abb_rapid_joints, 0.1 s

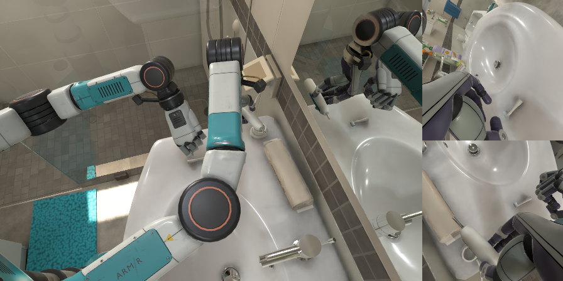R joints 93 30 -79 60 -105 102 51, 668 -278 1027, 58 -36 -73, -72 21 -67, 24, tips 15 27 121, 21 66 123, 4 66 123, -13 63 120, -28 63 108. L joints 75 -2 -60 61 92 -84 -87, 534 -179 979, 23 -23 -95, 72 69 1, 9, tips 18 -28 104, 17 -68 105, 6 -36 87, -9 -31 78, -18 -32 70. Torso joints 394. Camera 262 -409 1633, 41 25 -88, 51 -86 -1
T_ROB_R: MoveAbsJ [92.7,30.4,-79.1,60.3,-105.3,101.7,50.8], vmax, fine, tool0;
T_ROB_R: g_MoveTo 23.7;
T_ROB_R: Set_thumb [14.8,27.3,121.4];
T_ROB_R: Set_index [20.8,66.2,123.1];
T_ROB_R: Set_middle [3.6,65.8,122.6];
T_ROB_R: Set_ring [-12.6,62.8,119.8];
T_ROB_R: Set_little [-28.0,63.3,108.1];
T_ROB_L: MoveAbsJ [75.1,-1.7,-59.8,61.0,92.1,-83.5,-86.7], vmax, fine, tool0;
T_ROB_L: g_MoveTo 9.4;
T_ROB_L: Set_thumb [17.8,-27.7,103.8];
T_ROB_L: Set_index [17.5,-68.0,104.9];
T_ROB_L: Set_middle [6.4,-36.2,86.6];
T_ROB_L: Set_ring [-8.7,-31.2,78.5];
T_ROB_L: Set_little [-18.2,-31.9,70.3];
Set_torso [394.1];

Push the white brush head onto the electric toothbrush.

T_ROB_R: MoveAbsJ [92.7,30.4,-79.0,60.4,-105.2,101.7,50.9], vmax, fine, tool0;
T_ROB_R: g_MoveTo 9.1;
T_ROB_R: Set_thumb [14.8,43.6,116.3];
T_ROB_R: Set_index [21.1,56.6,120.7];
T_ROB_R: Set_middle [3.9,60.1,120.6];
T_ROB_R: Set_ring [-12.2,59.3,118.9];
T_ROB_R: Set_little [-27.9,63.5,108.1];
T_ROB_L: MoveAbsJ [75.8,-1.0,-63.2,61.1,94.4,-81.2,-86.3], vmax, fine, tool0;
T_ROB_L: Set_thumb [17.1,-27.0,104.1];
T_ROB_L: Set_index [17.0,-68.2,104.8];
T_ROB_L: Set_middle [5.6,-36.7,86.6];
T_ROB_L: Set_ring [-8.8,-31.5,77.5];
T_ROB_L: Set_little [-17.7,-32.0,70.9];
